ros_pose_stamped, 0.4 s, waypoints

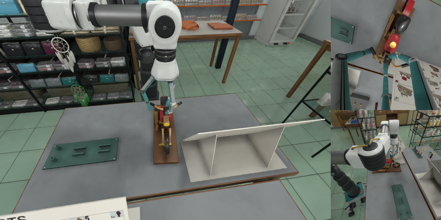R 605 -166 1025, -1 0 -100, 49 87 -1, 45, tips 0 -54 199, 14 6 201, -15 8 201. Base. Camera 967 -351 1411, -64 33 -69, 46 89 0
pose: {position: {x: 0.6049, y: -0.1663, z: 1.0249}, orientation: {x: -0.251, y: -0.968, z: 0.003, w: 0.004}}
gripper: {position: 0.0448}
thumb: {thumb_x: 0.0000, thumb_y: -0.0541, thumb_z: 0.1994}
index: {index_x: 0.0144, index_y: 0.0060, index_z: 0.2007}
middle: {middle_x: -0.0148, middle_y: 0.0077, middle_z: 0.2007}
base: {forward: 0.0000, left: 0.0000, turn_left: 0.000}

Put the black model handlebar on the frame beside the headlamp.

pose: {position: {x: 0.6055, y: -0.1666, z: 1.0197}, orientation: {x: -0.251, y: -0.968, z: 0.003, w: 0.004}}
gripper: {position: 0.0296}
thumb: {thumb_x: 0.0000, thumb_y: -0.0543, thumb_z: 0.1994}
index: {index_x: -0.0066, index_y: 0.0034, index_z: 0.1938}
middle: {middle_x: 0.0073, middle_y: 0.0049, middle_z: 0.1936}
base: {forward: 0.0000, left: 0.0001, turn_left: 0.000}
